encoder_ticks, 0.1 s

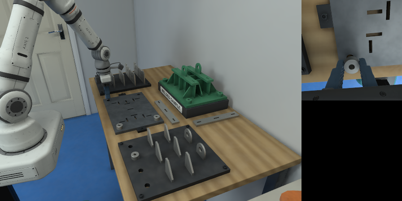R joints -44 26 121 0 33 36, 380 304 32, 0 0 -100, 14 -99 0, 27. Torso joints 484. Base. Camera 407 -709 527, 17 86 -48, 98 -22 -3
1552,2338,3427,2044,2426,2457,27,484,0,0,2048

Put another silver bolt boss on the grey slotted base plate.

1549,2342,3425,2049,2422,2457,0,484,0,0,2048
